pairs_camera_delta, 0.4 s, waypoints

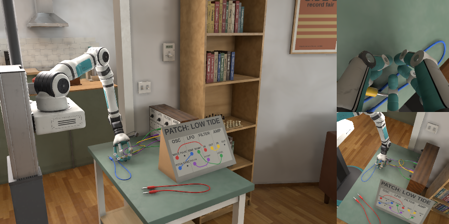R -248 272 1664, 32 91 -26, -72 5 -69, 22, tips 0 -14 146, 16 -5 146, 9 13 147, -15 22 147, -26 -8 147. Base. Camera 735, -1 -96 -27

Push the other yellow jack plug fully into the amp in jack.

position x=+0 y=+1 z=-1 rotation rx=-0.3 ry=-0.6 rz=+0.2 grip=-1 thumb thumb_x=+0 thumb_y=+0 thumb_z=+0 index index_x=-1 index_y=+0 index_z=+1 middle middle_x=+0 middle_y=+0 middle_z=+0 ring ring_x=+0 ring_y=+0 ring_z=+0 little little_x=-1 little_y=-1 little_z=+1 | base forward=+0 left=+0 turn_left=+0.0
